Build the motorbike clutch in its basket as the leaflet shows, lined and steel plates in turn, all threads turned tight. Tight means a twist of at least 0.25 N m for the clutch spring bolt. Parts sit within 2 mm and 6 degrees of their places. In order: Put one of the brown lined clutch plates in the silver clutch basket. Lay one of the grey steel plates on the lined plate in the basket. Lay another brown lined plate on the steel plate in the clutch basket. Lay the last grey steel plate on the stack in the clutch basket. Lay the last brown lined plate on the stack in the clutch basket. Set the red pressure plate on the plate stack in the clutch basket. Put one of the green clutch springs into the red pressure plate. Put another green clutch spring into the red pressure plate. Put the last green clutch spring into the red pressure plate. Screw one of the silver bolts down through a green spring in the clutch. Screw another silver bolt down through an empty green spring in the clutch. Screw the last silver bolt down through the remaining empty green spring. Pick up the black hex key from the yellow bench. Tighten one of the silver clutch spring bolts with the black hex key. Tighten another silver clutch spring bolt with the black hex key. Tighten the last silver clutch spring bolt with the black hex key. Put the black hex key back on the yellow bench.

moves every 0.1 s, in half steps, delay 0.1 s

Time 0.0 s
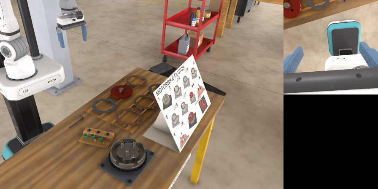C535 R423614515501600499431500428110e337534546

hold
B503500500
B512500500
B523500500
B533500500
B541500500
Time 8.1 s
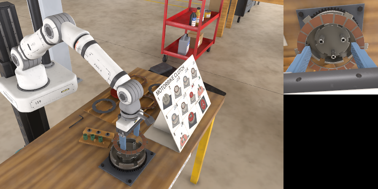C535 R492673415500600499446499416078e425579470

R490538502500502500500
R495534502
R497530501
R500524500
R500520500
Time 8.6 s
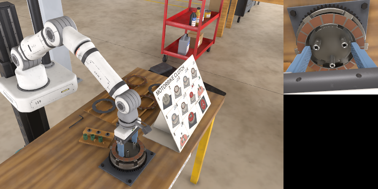C535 R490682415500600499446499416078e426582468

R500514500
hold
hold
R500498500500500500495
hold
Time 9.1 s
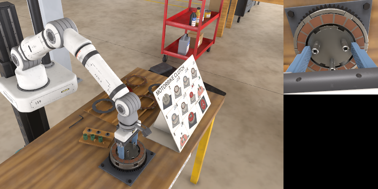C535 R490684415500600499446499416076e426583468

hold
hold
hold
hold
hold
R499476502
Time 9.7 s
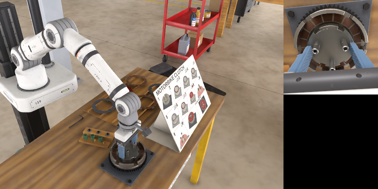C535 R490684415500600499446499416073e426583468

R498450506
R488434530501496498500
R476438559500494500485
R461456590500492500500
R453478608502490501500
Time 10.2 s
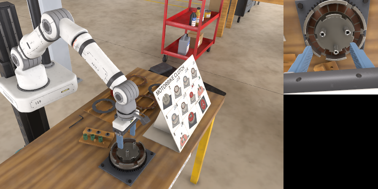C535 R487671423500600499448499415073e420569476

R450492616502488501500
R452498616500488500500
R451500618500488500500
R449500618502490501500
R450498616501490503500
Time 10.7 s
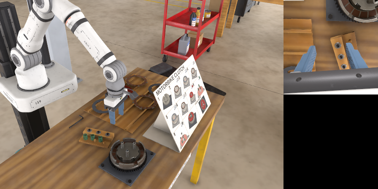C535 R475670454501600499457500410058e410553493

R452498616501488503500
R452500616502488501500
R450504616502488501500
R451512614500490500500
R454524611500490500500
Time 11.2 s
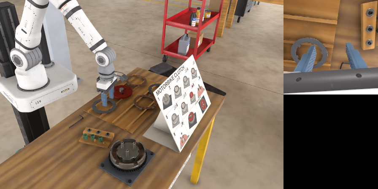C535 R462670484500600499467500406058e401544508

R460546598502490501500
R468562578502492501500
R481566546
R492554518
R497530503
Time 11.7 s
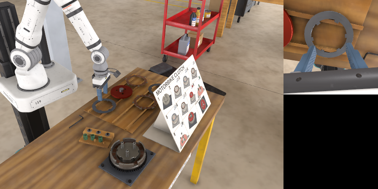C535 R454684504500600499473499404058e407547513

hold
R500500500
hold
R503504499
R504524500
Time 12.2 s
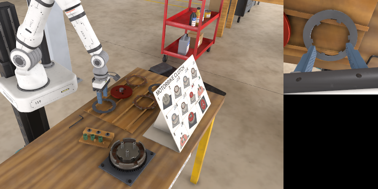C535 R454686504500600500472500404058e408547513

R506546500
R506550500
R503538499500498500500
R500520500
R500506500500500500510
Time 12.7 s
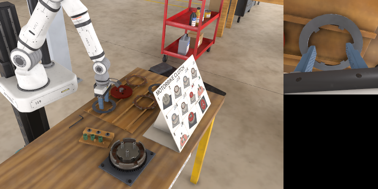C535 R455696504500600500473500404058e417553511

hold
R500498500
hold
hold
hold
hold
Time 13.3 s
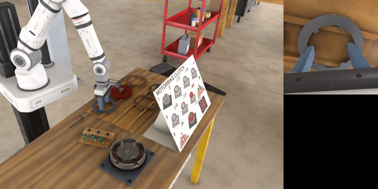C535 R455696504500600500473500404064e417553511

hold
R500476500
R502448496
R505418487
R512404470500504500500
R524410441500506500500
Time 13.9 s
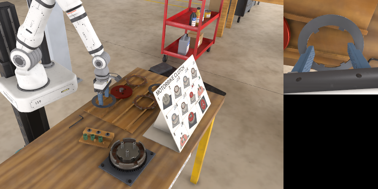C535 R457681501500600500472500404064e405546512

R534430417500508500500
R542460398500510500500
R546482389500512500500
R545496385500512500500
R548500384500510500500
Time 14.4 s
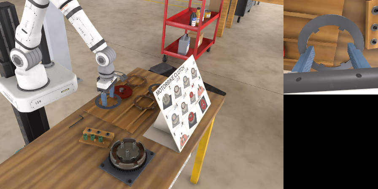C535 R467671475500600501463501407064e405548502

R548500384498510499500
R548500384498512499500
R546500383498512499500
R548502384498510499500
R547500385498510499500
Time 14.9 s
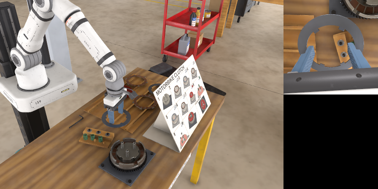C535 R479671444500600500454500411064e415559486

R547502385500512500500
R544504388500512500500
R542512398498510499500
R530520426498506499500
R518524456498504499500
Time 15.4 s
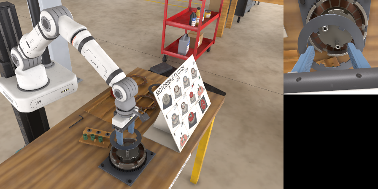C535 R489673417500600501447500416064e423577471

R508516482
R502506494
hold
hold
hold
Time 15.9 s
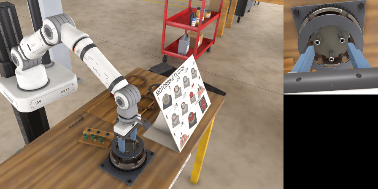C535 R490676415500600500446500416064e424579469

hold
R501510503
R501522503
R500528500
R500524500
R500522500
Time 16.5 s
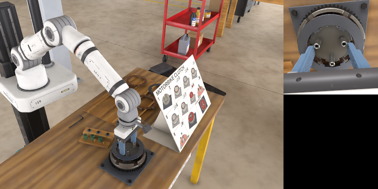C535 R490681415500600500446500416064e425582468

R500520500
R500514500
hold
hold
R499498502500502500497
hold
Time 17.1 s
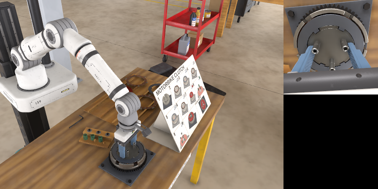C535 R490684415500600500446500416064e426583468

R500498500500500500500
hold
hold
hold
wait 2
R500472500
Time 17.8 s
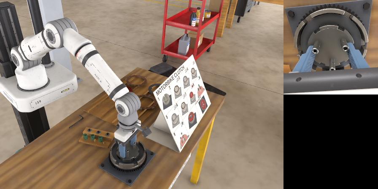C535 R490684415500600500445500416061e426583468

R498446506
R488430534500498500500
R479436571500496500509
R479458604500494500500
R485482621500494500500
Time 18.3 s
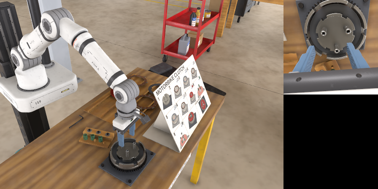C535 R488670425500600500447500415068e421569477

R501498630502492501500
R517500632502492501500
R530500631502492501500
R538500628500494500500
R541500627500494500500
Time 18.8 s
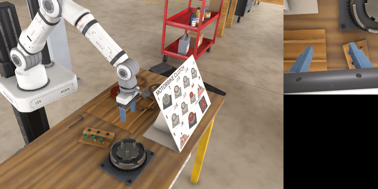C535 R491670458500600500453500412070e421560494

R542500628500492500500
R545500627502492501500
R546502625502492501500
R544510624502494501500
R543522622500494500500
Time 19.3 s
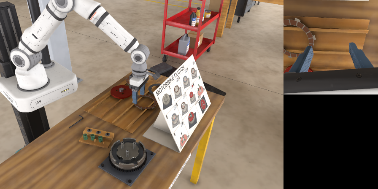C535 R503670492500600500459500409070e427562510

R539542609501494498500
R532562591501494498500
R519566553
R508558523
R500534504
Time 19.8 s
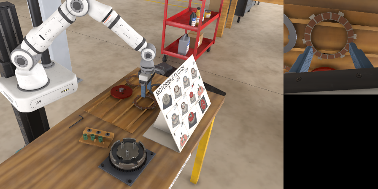C535 R511683514500600499462499407070e436570518

hold
hold
hold
R501500498
hold
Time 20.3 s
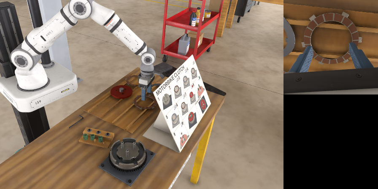C535 R511686514501600500462500407070e437571518

R498512499
R496536500
R496548500
R497544501
R500526500
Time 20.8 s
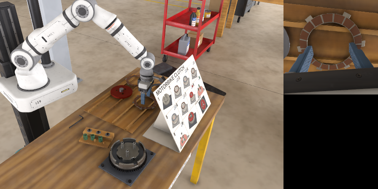C535 R511694514500600500462500407070e440575518

R500512500
R500502500500500500511
hold
hold
hold
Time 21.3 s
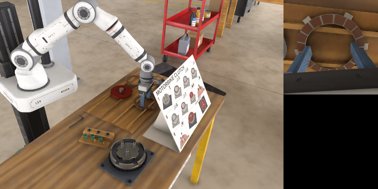C535 R511696514500600500462500407078e441576518

hold
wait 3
R500472500
R498440495
R491408481
R479398461
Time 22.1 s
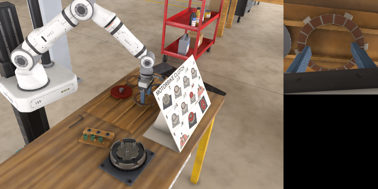C535 R510685513500600500462500407078e436570517

R466412430500504500500
R451438404501506503500
R443468386501508503500
R441488381500508500500
R439498380500506500500
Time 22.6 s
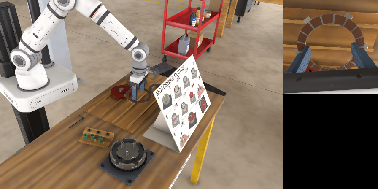C535 R497671488500600501458501409078e423559506

R442498379500506500500
R447500377497508501500
R452500374497508501500
R464500373500506500500
R478500370500508500500
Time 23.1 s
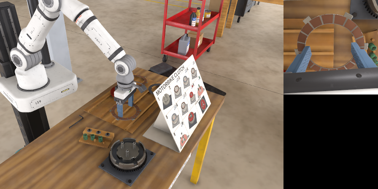C535 R484671456500600501452501412078e417558491

R498500367499508502500
R515500368497508501500
R529506371498506499500
R535510384498506499500
R529520415
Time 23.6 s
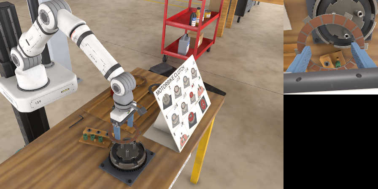C535 R488672422500600500447500415078e422573474

R520526446498504499500
R510518476
hold
hold
hold
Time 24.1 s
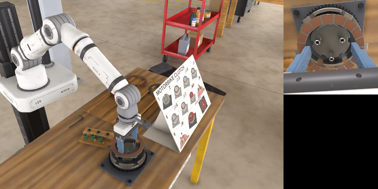C535 R490675415500600500445500416078e424579469

hold
R502512501
R502524501
R500530500
R500526500
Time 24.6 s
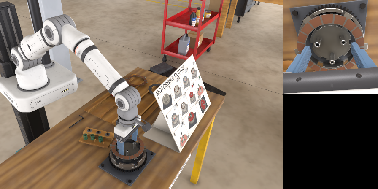C535 R490680415500600500445500416078e425581469

R500522500
R500522500
R500514500
hold
R500500500
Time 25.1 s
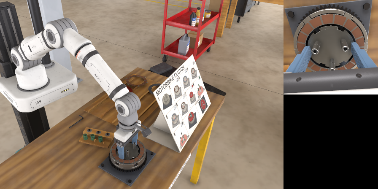C535 R490684415500600500445500416078e426583468

R500500500500500500495
hold
hold
hold
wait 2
R500474500
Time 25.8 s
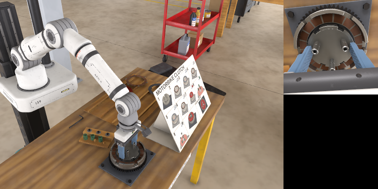C535 R490684415500600500445500416073e426583468

R498446506
R487430531
R475434565500500500485
R469456597502502501500
R472482616
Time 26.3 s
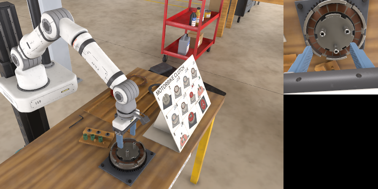C535 R487671424500600499445500416069e420569477

R489498625502504501500
R510500628499504502500
R530498627
R541500625500502500500
R549500622502504501500
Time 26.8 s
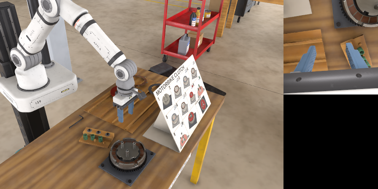C535 R489670456500600499443499418058e420560494

R553500619502504501500
R555500618
R555500618501502498500
R555500618500504500500
R556500616
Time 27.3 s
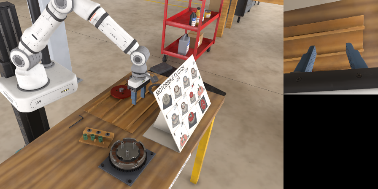C535 R503670488500600499440500420058e427562508

R558500617
R555500618503502499500
R555500618501504498500
R555502618501504498500
R557512619
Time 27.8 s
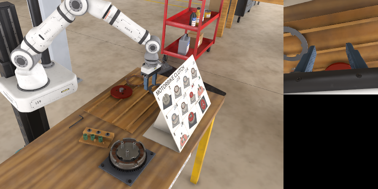C535 R518670518500600499438499421058e436570522

R555524613502502501500
R548546600
R539564583500502500500
R523566550501502498500
R509556521
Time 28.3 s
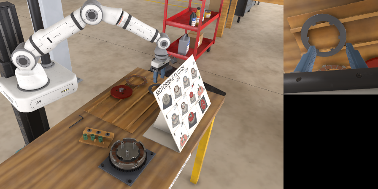C535 R531680544499600500437499423058e447586534

R501530503
R500512500
hold
hold
R501498498
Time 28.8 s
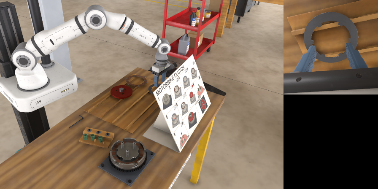C535 R531686546500600500436500423058e448588534

hold
R500512500500502500500
R500536500500506500500
R500550500500508500500
R500544500
R498526499
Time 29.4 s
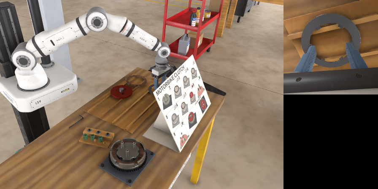C535 R531694545500600500433500425058e450592534

R500510500
R500502500500500500510
hold
hold
hold
